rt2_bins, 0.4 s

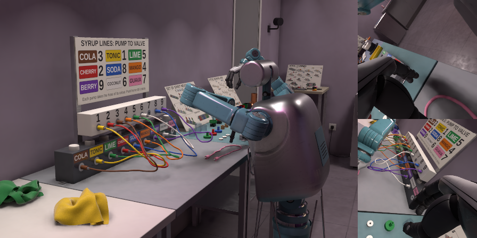R 426 -372 288, 8 17 -98, 58 79 19, 25, tips 15 27 124, 24 67 126, 7 67 125. L 322 -160 45, 8 -5 -100, 31 95 -2, 96, tips 15 8 124, 24 -103 125, 6 -104 125. Base. Camera -346 1809 520, 45 -88 -18, -89 -46 0

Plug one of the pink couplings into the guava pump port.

0 128 128 128 128 128 128 190 128 128 128 128 128 128 128 128 128 137 165 168 128 128 206 94 128 115 128 128 138 128 128 141 128 128 128 128
